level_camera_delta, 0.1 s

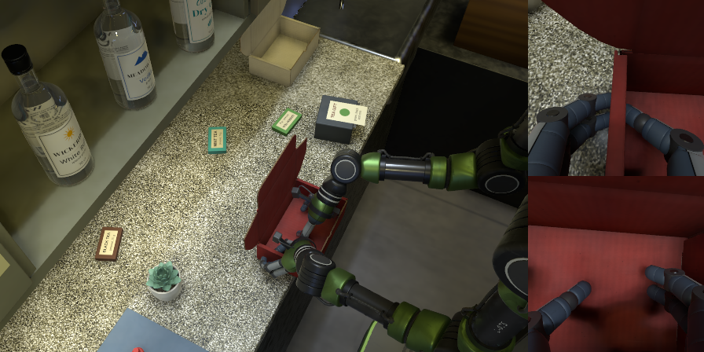R 107 1266 745, -31 94 16, 32 -6 95, 58, tips 0 -35 144, 12 39 146, -12 41 146. L 13 1262 632, -59 76 28, 47 5 88, 3, tips 0 12 142, 12 -9 144, -12 -8 144. Base. Camera 1287, 0 82 58, 100 0 0

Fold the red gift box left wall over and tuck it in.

R502506500501500500505t500495501i500500500m500498500 L500499501501501500497t500476486i500519491m500518492 B500500500
